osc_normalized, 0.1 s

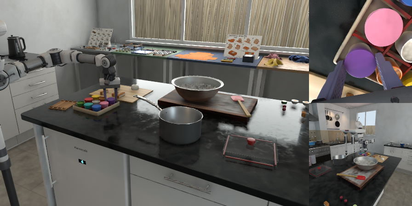R 659 -382 48, 7 7 -100, -68 73 0, 48. Base. Camera -433 -1302 557, 81 47 -36, 50 -87 0

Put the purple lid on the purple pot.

[0.007, 0.006, -0.008, -0.052, 0.046, 0.000, 0.31, 0.000, 0.000, 0.000]
